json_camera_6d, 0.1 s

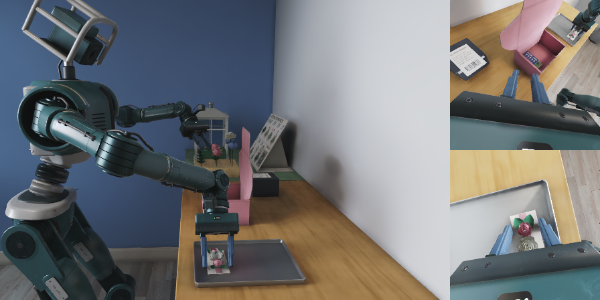R -18 280 1005, 4 93 -37, -100 0 -10, 53. L -77 -17 1587, 49 72 -49, -78 10 -62, 26. Base. Camera 473, 1 -98 -18
{"right": {"position": [-0.018, 0.280, 1.005], "rotation": [0.089, -0.376, -0.922, -0.995, 0.003, -0.098], "gripper": 0.053}, "left": {"position": [-0.077, -0.017, 1.587], "rotation": [0.404, -0.685, -0.607, -0.775, 0.096, -0.625], "gripper": 0.026}, "base": [0.000, 0.000, 0.000]}

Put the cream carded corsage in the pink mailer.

{"right": {"position": [-0.019, 0.279, 1.004], "rotation": [0.093, -0.376, -0.922, -0.995, -0.007, -0.098], "gripper": 0.039}, "left": {"position": [-0.077, -0.017, 1.587], "rotation": [0.404, -0.684, -0.607, -0.775, 0.096, -0.624], "gripper": 0.026}, "base": [0.000, 0.000, 0.000]}
